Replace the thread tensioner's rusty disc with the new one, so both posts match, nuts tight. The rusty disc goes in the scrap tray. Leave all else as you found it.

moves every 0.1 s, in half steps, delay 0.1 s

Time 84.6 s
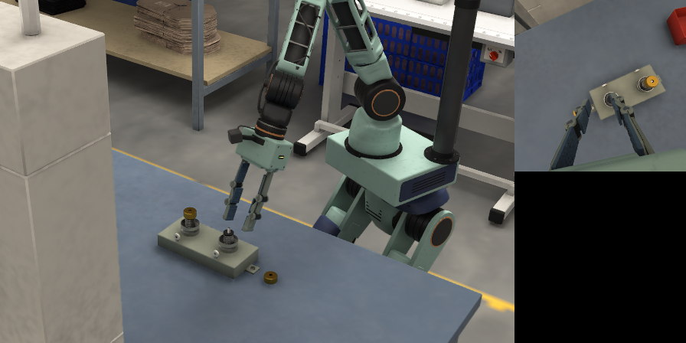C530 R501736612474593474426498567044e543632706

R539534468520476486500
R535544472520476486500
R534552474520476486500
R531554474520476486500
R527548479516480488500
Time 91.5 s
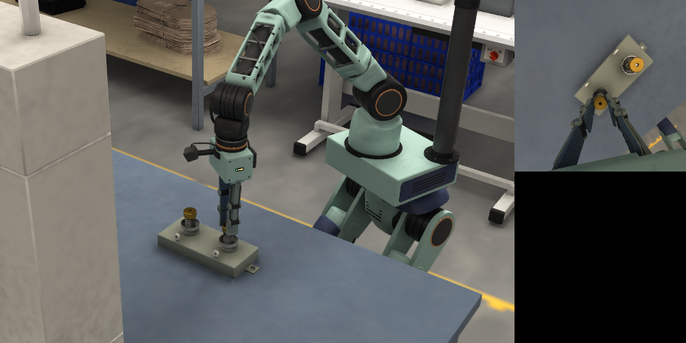C530 R494742616500600501469499595028e526646694

R500500500496612499500
R500500500496610499500
R500500500497610500500
R500500500497612500500
R501500499497612500500
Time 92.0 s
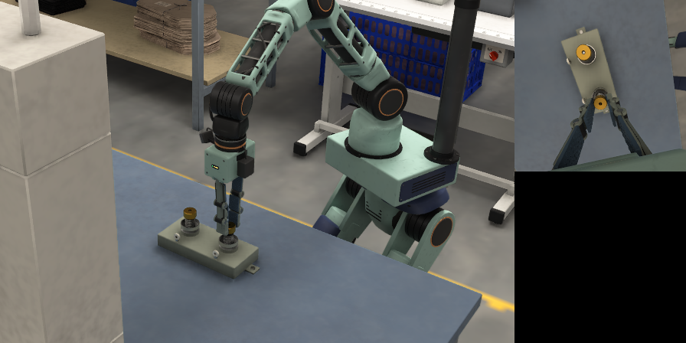C530 R494742617501600500567499574028e532643690

R501500499497610500500
R501500499497612500500
R501500499497610500500
R501500499499614499500
R501500499499614499500
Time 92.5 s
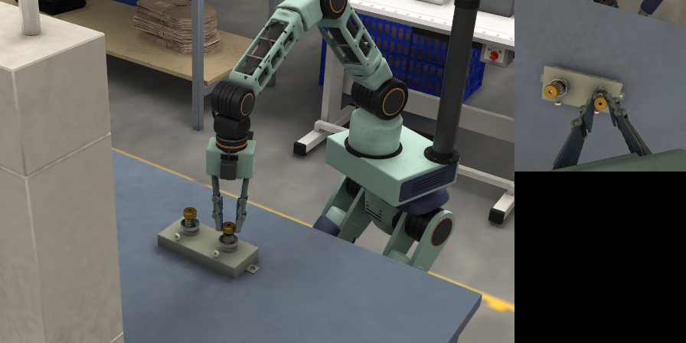C530 R494742617500600499598500480028e539640686

R500500497499610499500
R500500497497610497500
R500500497497612497500
R500500497497612497500
R500500497497612497500
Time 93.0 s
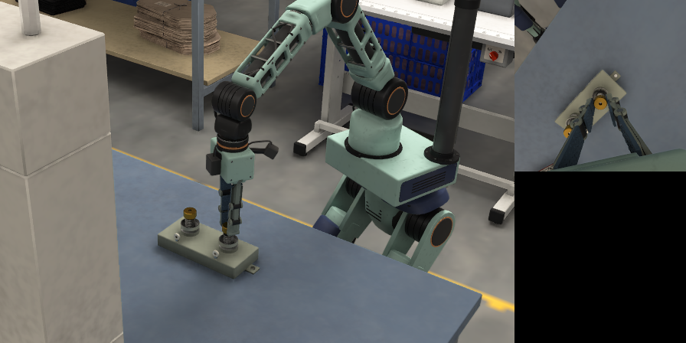C530 R494742617500600500533501405028e544640681

R500500497496614499500
R499500499496612499500
R499500499497612500500
R499500499497610500500
R499500499497612500500e514500491
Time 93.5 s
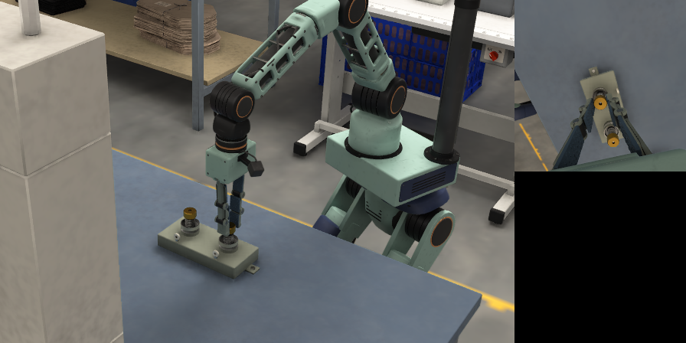C530 R494742616501600500433501425028e549640677

R499500499497610500500
R499500499497614500500
R499500499500612500500
R499500499500608500500
R499500499500590500500
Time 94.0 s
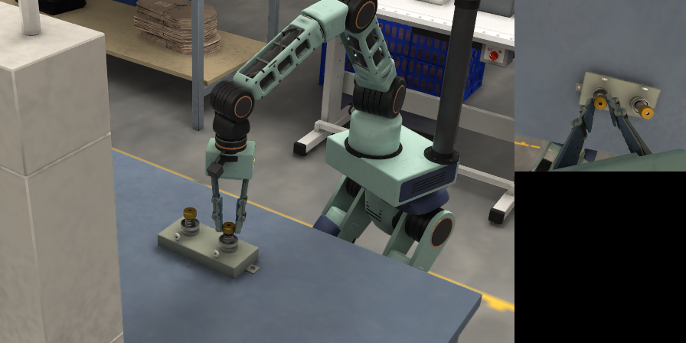C530 R494742616500600500402500519028e553641673

R500500500499568499500
R500500500499556499500
R500502500499552499500e520508478
R500500500499532499500
R500500500499512499500
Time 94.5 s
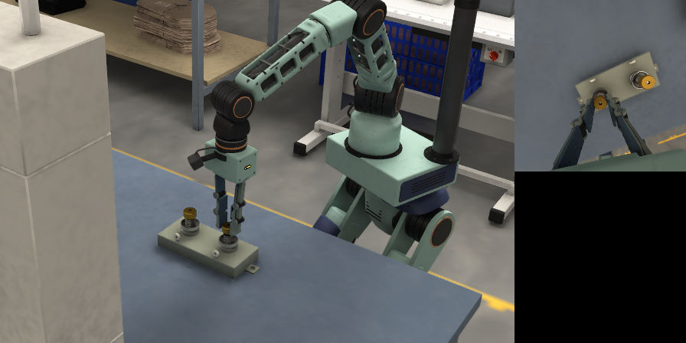C530 R494742616500600500429500571028e558642669

hold
hold
R500500500500500500510
R500500500500500500509
hold
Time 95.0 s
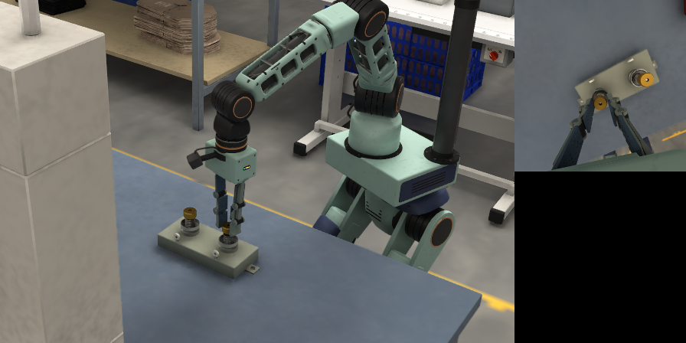C530 R493742616499600500431500572035e559642668

hold
R500500500500478500500
R500500500500436500500
R500500500501402501500
R500500500501390501500
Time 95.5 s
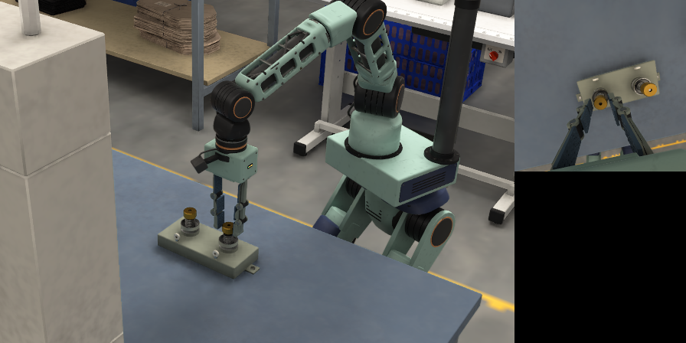C530 R493742616500600500412500548037e557642669

R500500500501386501500
R499500501500388500500
R500500500500386500500
R500500500501388501500
R500498500501390501500
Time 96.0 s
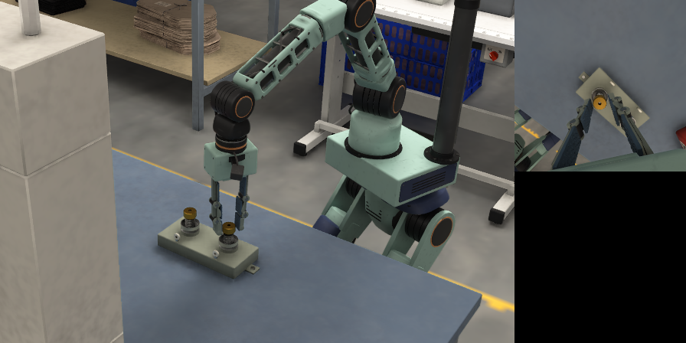C530 R494742616500600500415500448037e552640674

R500498500501388501500
R500500500501388501500
R500502500503386500500
R500500500503386500500
R500500500500388500500
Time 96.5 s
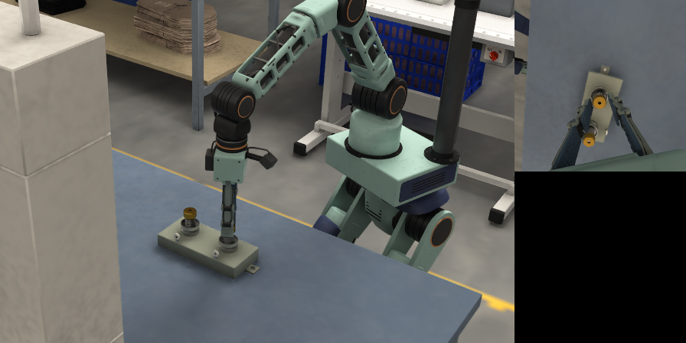C530 R494742616500600500503500400037e548640678

R501500501500390500500
R501500501501390501500
R500500500501390501500
R500500500501390501500
R500500500503388500500
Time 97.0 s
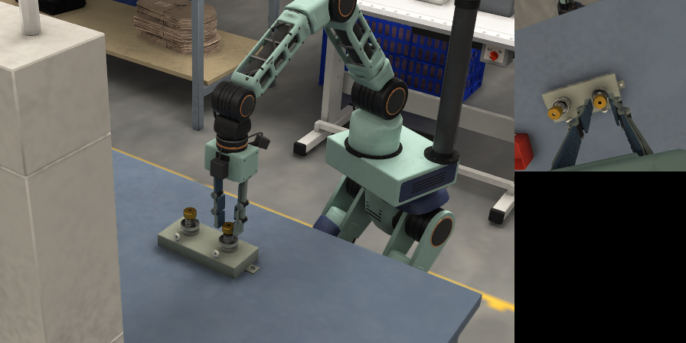C530 R494742616499600500588500452037e543640682

R500500500503388500500
R500500500500386500500
R500500500500386500500
R500500500501388501500
R500500500501388501500
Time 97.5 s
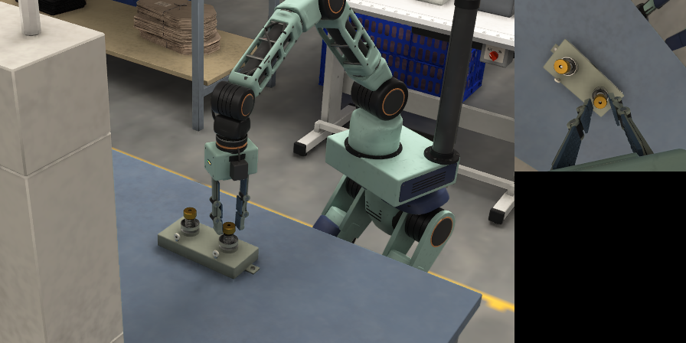C530 R494742616500600500585500552037e538641686

R500500500501388501500
R500500500501386501500
R500500500500388500500
R501500501500388500500
R500500500501390501500
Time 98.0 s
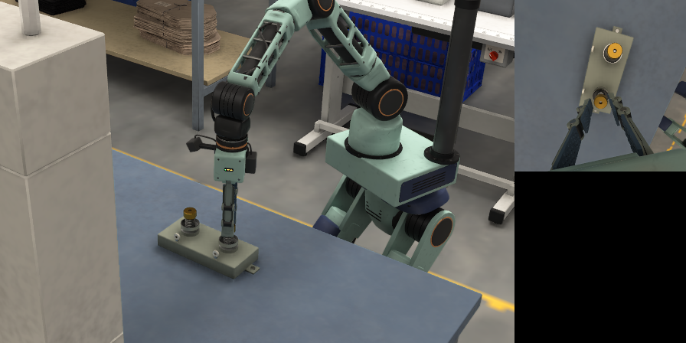C530 R494742616500600500497500600037e532643691

R500500500501388501500
R500502500501396501500
R500500500500414500500
R501500499500426500500
R500502500501440501500e464524519
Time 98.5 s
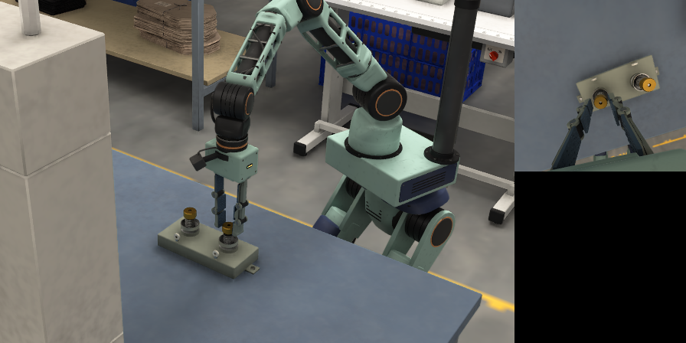C530 R494742616500600500418500558037e526646694

R500500503501466501500
R499500501
hold
R501500499501500499480
hold
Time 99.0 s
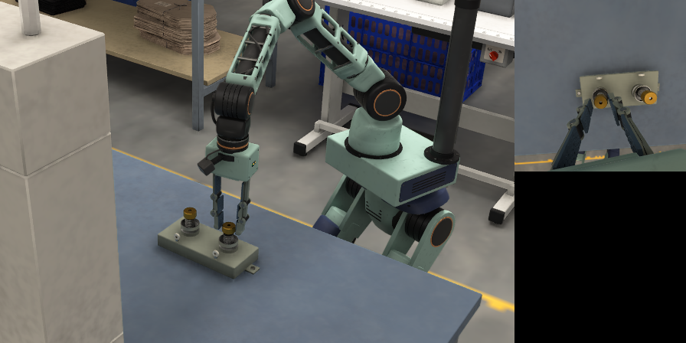C530 R494742616499600500408499538037e522649697

hold
R500500500
hold
hold
hold
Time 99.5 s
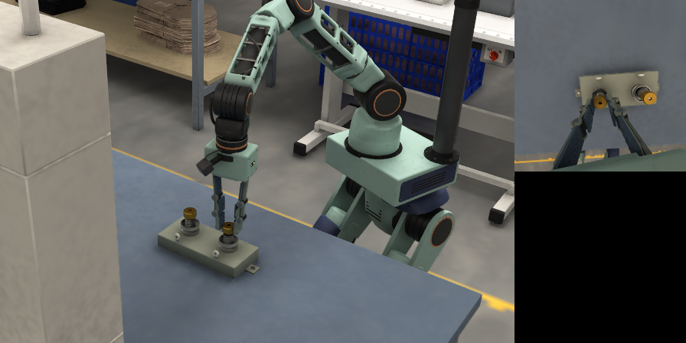C530 R494742616500600501408500538028e522649697

hold
R500500500497546500500
R500500500497594500500
R500500500499612499500
R500500500499612499500
R500500500499612499500
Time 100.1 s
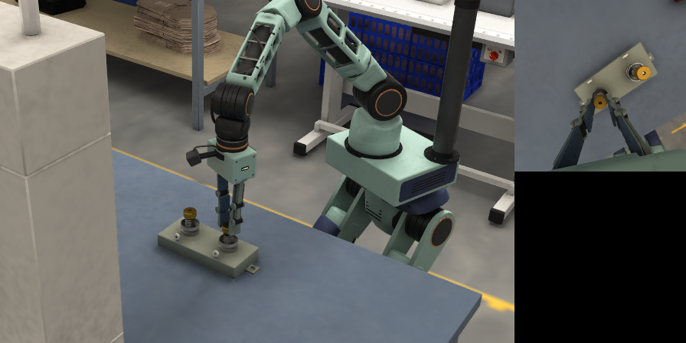C530 R494742616499600501450499586028e526646695

R500500500497612497500
R500500500496612499500
R500500500497610500500
R500500500497612500500
R500500500497612500500
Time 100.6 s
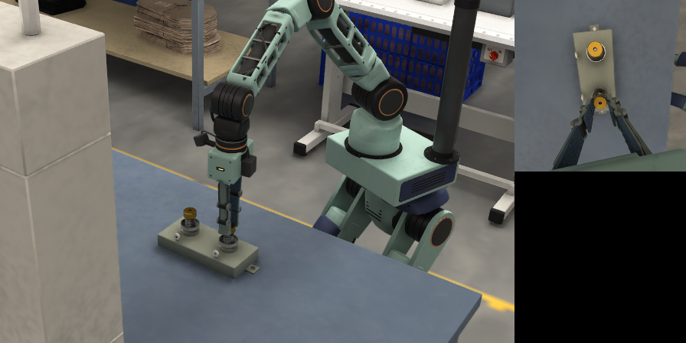C530 R494742616500600501550499587028e532643690

R500500500497610500500
R500500500497612500500
R501500499499612501500
R501500499499612501500
R500500500499612501500
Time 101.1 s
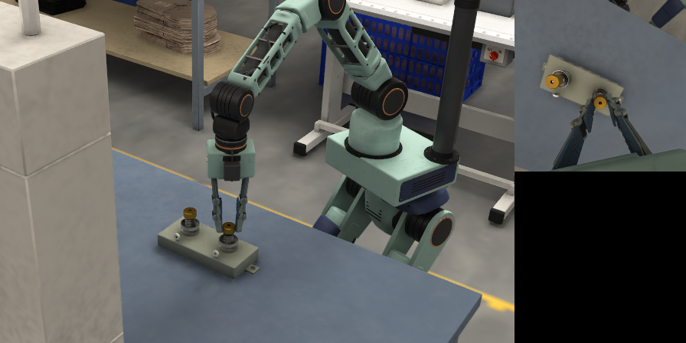C530 R494742616501600500600499500028e538641686

R500500500499610501500
R500500500499610501500e515496489
R500500500499612499500
R500500500499612499500
R501500499499612499500
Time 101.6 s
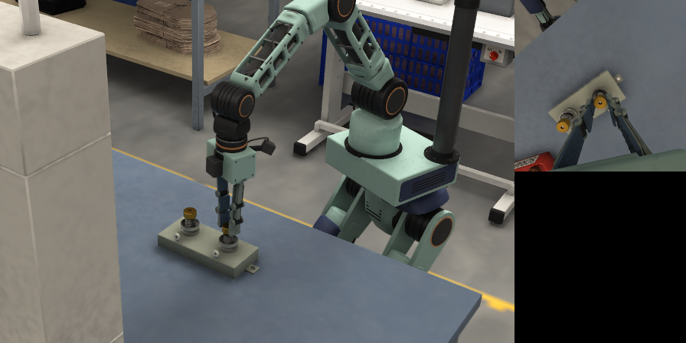C530 R494742616500600500550500414028e543640682

R500500500499612499500
R500500500497612500500
R500500500497612500500
R500500500497610500500
R500500500497612500500
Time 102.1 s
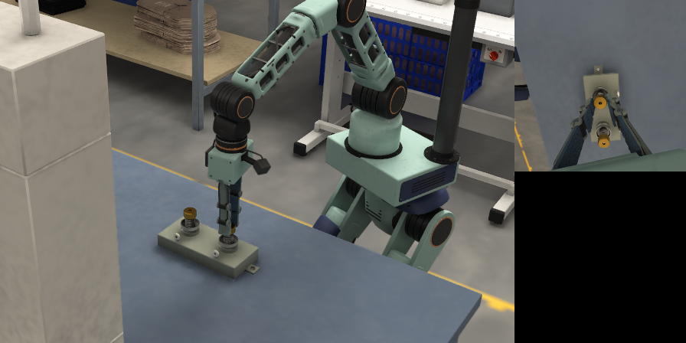C530 R494742616500600501451501413028e548640678

R500500500497614500500
R500500500497614500500
R500500500499614501500
R500500500499610501500
R500500500499610501500
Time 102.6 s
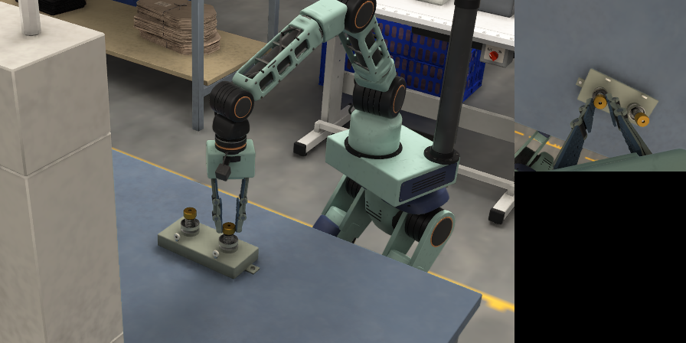C530 R494742616501600500400501499028e553640673

R500500500499594501500
R500500500500576500500
R500500500500568500500
R500500500500548500500e520506480
R500500500500520500500
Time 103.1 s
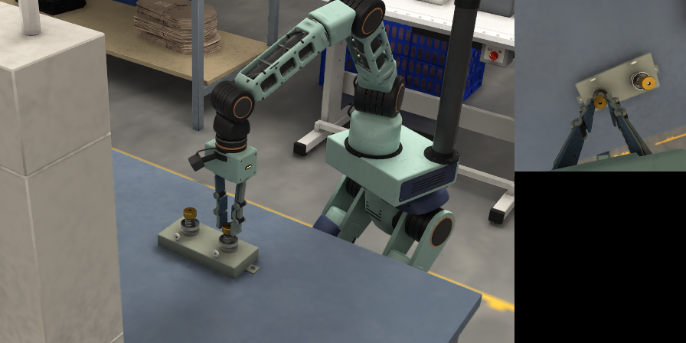C530 R494742616500600500428500569028e557641670

hold
hold
R500500500500500500510
R500500500500500500509
hold
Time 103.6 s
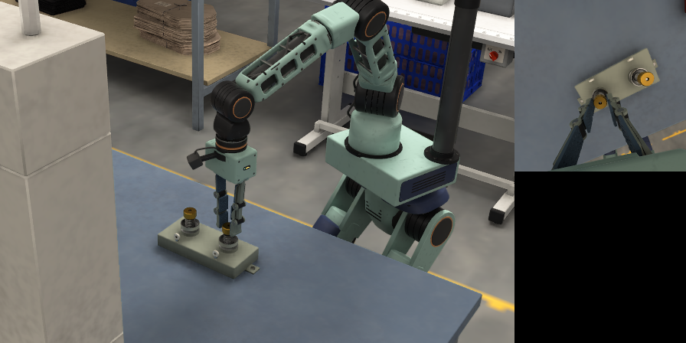C530 R494742616500600500431500573034e559642668

hold
R500500500500486500500
R500500500500444500500
R500500500501406501500
R499500501501390501500
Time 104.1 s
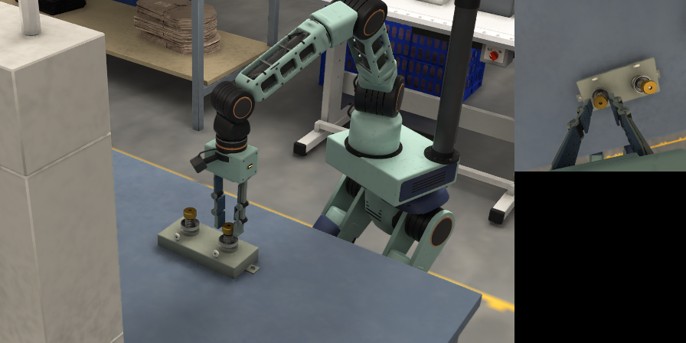C530 R494742616500600500414500551037e558642669

R500500500500390500500
R500500500500390500500
R500500500500388500500
R501500499501388501500
R500498500501388501500
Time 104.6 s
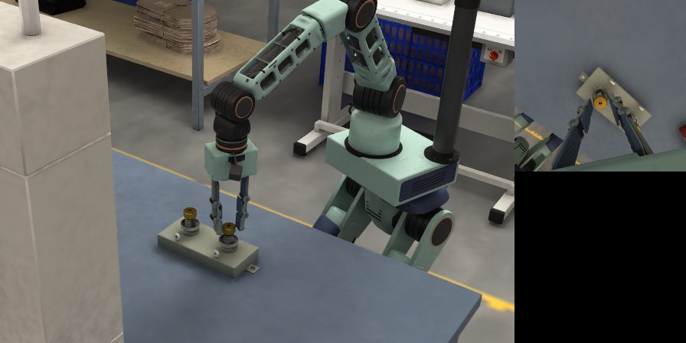C530 R494742616500600500412500452037e553640673

R500498500500386500500
R500500500500388500500
R500502500501390501500
R500500500501388501500
R500500500501386501500
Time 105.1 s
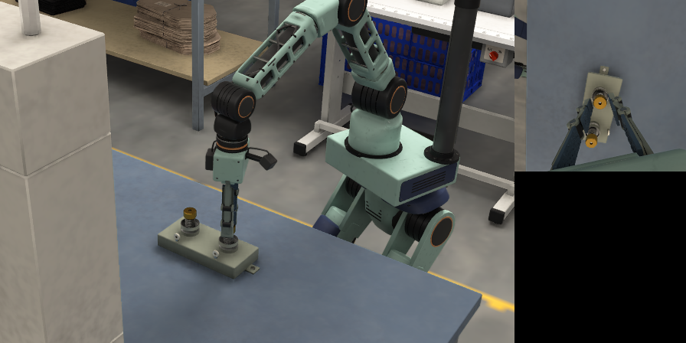C530 R494742616500600500498500400037e548639678

R500500500501388501500
R500500500501388501500
R500500500503388500500
R500500500503390500500
R500500500500390500500
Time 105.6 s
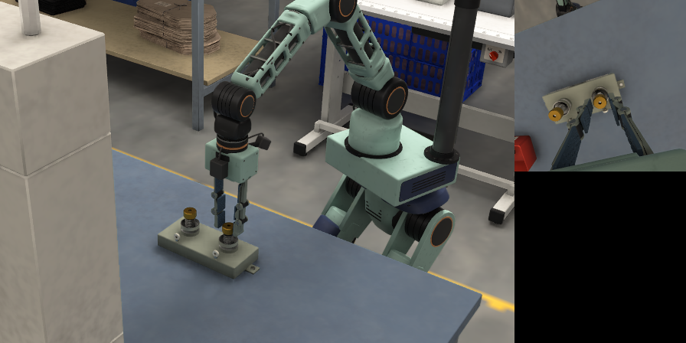C530 R494742616500600500586500449037e544640682

R500500500500390500500
R500500500501386501500
R500500500501388501500
R500500500501386501500
R500500500501388501500
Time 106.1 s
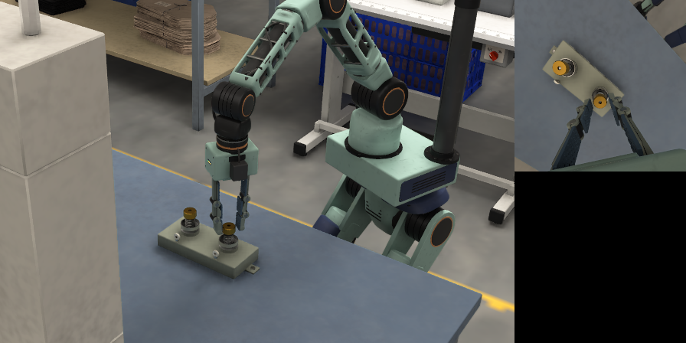C530 R494742616500600500587500549037e538640686

R500502500501390501500
R500500500500388500500
R500500500501390499500
R500500500501390501500
R500502500501390501500
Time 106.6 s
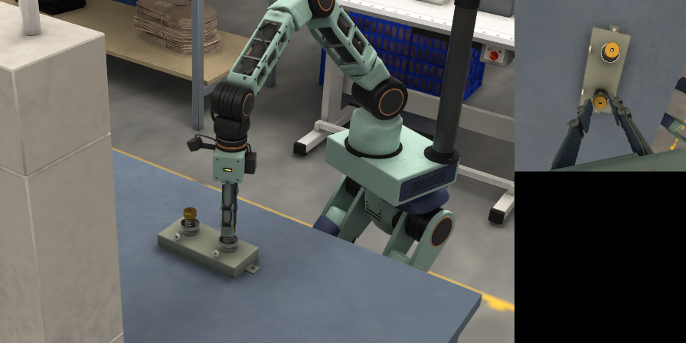C530 R494742616500600500501500600037e532643690

R500500500501388501500
R500500500501394501500
R500500500500410500500
R500500500500420500500e475516516
R499502501500434500500e463526521
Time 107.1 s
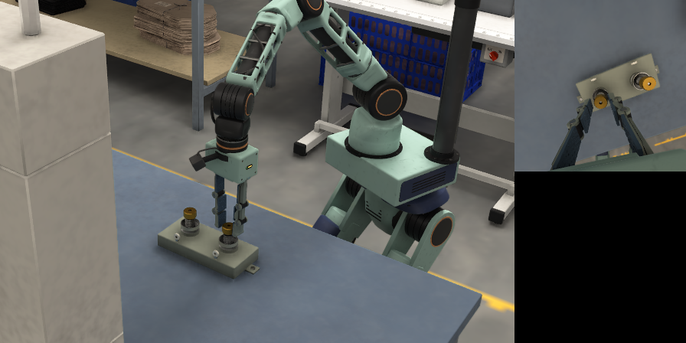C530 R494742616500600500420500560037e527645694

R500500500500460500500
hold
Re496504502
R500500500500502500480
hold
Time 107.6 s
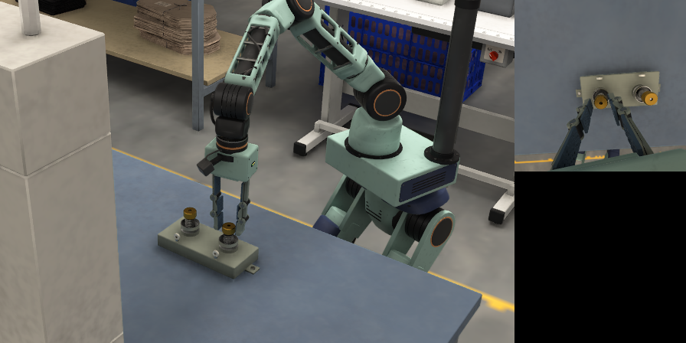C530 R494742616500600500408500538037e522649697

hold
hold
hold
hold
hold
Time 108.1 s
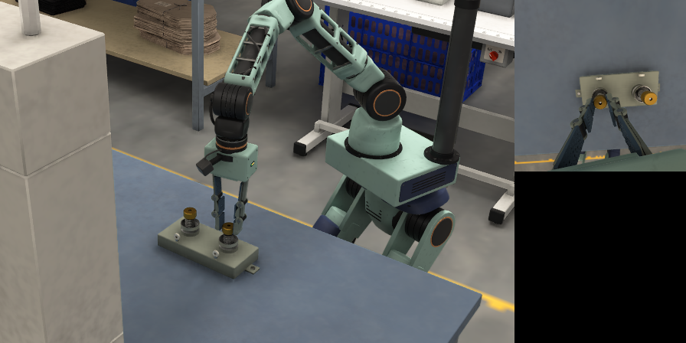C530 R494742616500600500408500539028e521649697

hold
R500500500500546500500
R500500500500592500500
R500500500499610499500
R500500500499612499500
R500500500499612499500
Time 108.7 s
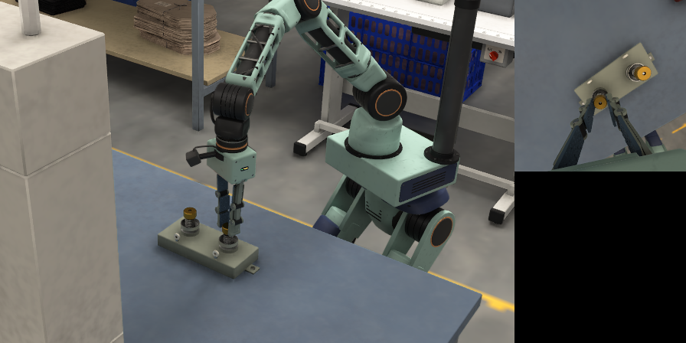C530 R494742616499600500450499586028e525647695

R500500500499612499500
R500500500496612499500
R500500500496612499500
R500500500497610500500
R500500500497614500500
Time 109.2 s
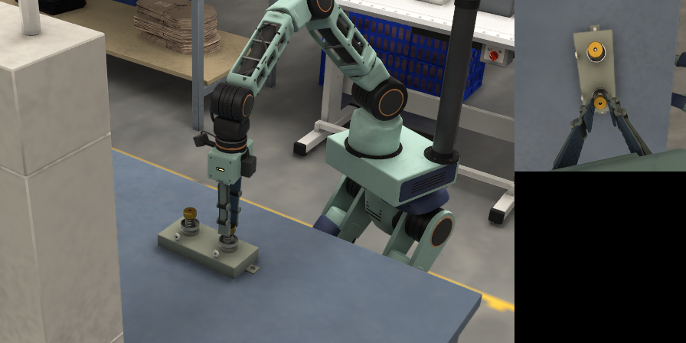C530 R494742616500600501550499587028e532643690

R500500500497612500500
R500500500497612500500
R501500499497612500500
R501500499499610501500
R501500499499612501500
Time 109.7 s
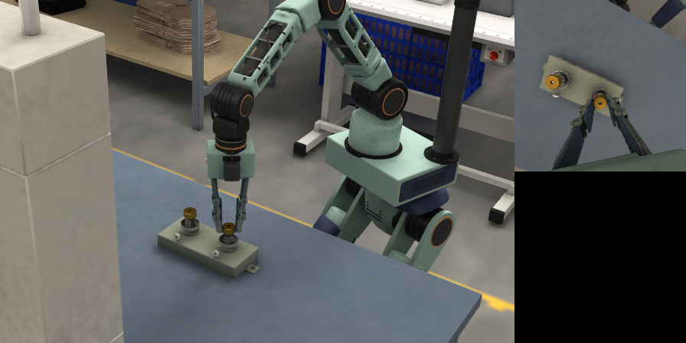C530 R494742617501600500600499501028e538641686

R501500499499612501500
R501500499499612501500
R501500499497610500500
R501500499497612500500
R500500497499612499500
